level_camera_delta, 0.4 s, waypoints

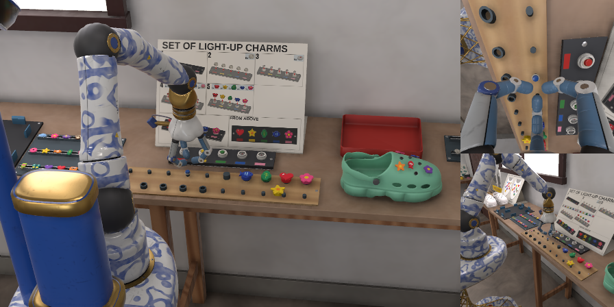R -164 1192 1651, -1 100 -1, 68 1 73, 17, tips 0 -16 133, 14 8 133, -14 8 132. Base. Camera 1236, -3 58 82, 100 4 0

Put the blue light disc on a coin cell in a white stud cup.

R496536498499500500500t500500500i499500500m500500500
